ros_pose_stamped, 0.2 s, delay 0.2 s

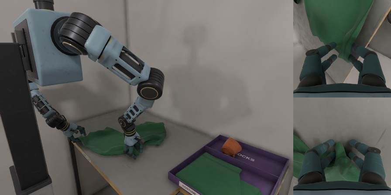R 357 -104 24, 21 2 -98, -97 -10 -21, 35, tips 19 -26 131, 19 25 131, -19 25 131, -19 -25 131. L 210 274 40, 63 13 -77, -75 -15 -64, 27, tips 18 22 131, 19 -21 131, -19 -21 131, -19 22 131. Base. Camera -155 -747 574, 66 70 -27, 72 -69 -3
right_pose: {position: {x: 0.3566, y: -0.1043, z: 0.0241}, orientation: {x: -0.738, y: 0.666, z: -0.072, w: 0.078}}
right_gripper: {position: 0.0347}
right_thumb: {thumb_x: 0.0190, thumb_y: -0.0256, thumb_z: 0.1314}
right_index: {index_x: 0.0186, index_y: 0.0253, index_z: 0.1310}
right_middle: {middle_x: -0.0186, middle_y: 0.0251, middle_z: 0.1311}
right_ring: {ring_x: -0.0186, ring_y: -0.0252, ring_z: 0.1313}
left_pose: {position: {x: 0.2098, y: 0.2740, z: 0.0396}, orientation: {x: -0.728, y: 0.594, z: -0.214, w: 0.266}}
left_gripper: {position: 0.0268}
left_thumb: {thumb_x: 0.0185, thumb_y: 0.0216, thumb_z: 0.1313}
left_index: {index_x: 0.0186, index_y: -0.0214, index_z: 0.1312}
left_middle: {middle_x: -0.0186, middle_y: -0.0215, middle_z: 0.1313}
left_ring: {ring_x: -0.0186, ring_y: 0.0219, ring_z: 0.1314}
base: {forward: 0.0000, left: 0.0000, turn_left: 0.000}

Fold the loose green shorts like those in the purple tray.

right_pose: {position: {x: 0.3528, y: -0.1050, z: 0.0247}, orientation: {x: -0.739, y: 0.666, z: -0.066, w: 0.074}}
right_gripper: {position: 0.0491}
right_thumb: {thumb_x: 0.0190, thumb_y: -0.0332, thumb_z: 0.1313}
right_index: {index_x: 0.0186, index_y: 0.0331, index_z: 0.1311}
right_middle: {middle_x: -0.0186, middle_y: 0.0330, middle_z: 0.1312}
right_ring: {ring_x: -0.0186, ring_y: -0.0331, ring_z: 0.1313}
left_pose: {position: {x: 0.2075, y: 0.2746, z: 0.0416}, orientation: {x: -0.728, y: 0.594, z: -0.214, w: 0.266}}
left_gripper: {position: 0.0366}
left_thumb: {thumb_x: 0.0185, thumb_y: 0.0256, thumb_z: 0.1313}
left_index: {index_x: 0.0186, index_y: -0.0272, index_z: 0.1313}
left_middle: {middle_x: -0.0186, middle_y: -0.0265, middle_z: 0.1312}
left_ring: {ring_x: -0.0186, ring_y: 0.0266, ring_z: 0.1314}
